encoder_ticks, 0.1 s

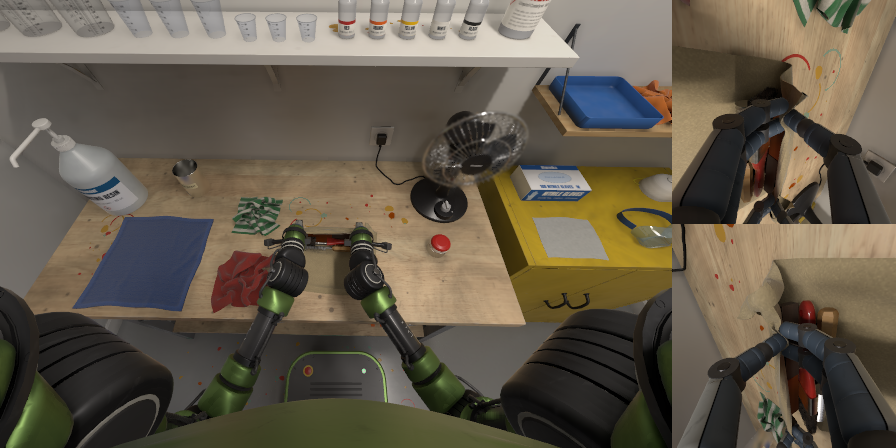R joints -34 -16 118 -57 -43 -121, 502 -68 959, 62 0 -79, -79 4 -62, 0, tips 0 -6 145, 12 5 147, -12 3 146. L joints -25 -19 122 -45 -35 -135, 504 111 967, 61 -1 -79, 79 -1 61, 0, tips 0 8 145, 12 -4 147, -12 -5 147. Torso joints 686. Base. Head 0 58. Camera 101 0 1677, 53 0 -85, 0 -100 0
1657,1864,3392,1394,1562,668,0,0,-6,145,12,5,147,-12,3,146,1764,1829,3437,1538,1652,509,0,0,8,145,12,-4,147,-12,-5,147,686,0,0,2048,2049,2708

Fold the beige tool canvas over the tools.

1657,1863,3391,1392,1561,671,0,0,25,123,12,-21,130,-12,-21,131,1763,1828,3437,1535,1651,512,0,0,-24,123,12,22,131,-12,23,131,686,0,0,2048,2048,2708
